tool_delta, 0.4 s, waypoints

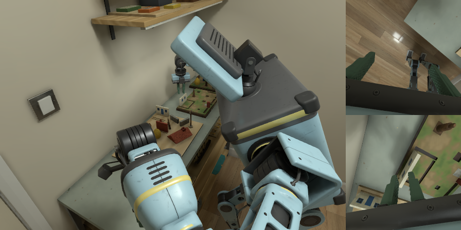R 27 631 1210, 0 100 0, 99 0 16, 21. L -88 497 332, 1 100 0, 9 0 100, 110. Base. Camera 741, -2 56 83, 100 4 0

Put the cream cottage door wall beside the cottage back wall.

R455433507500500450500 L500500500 B500500500
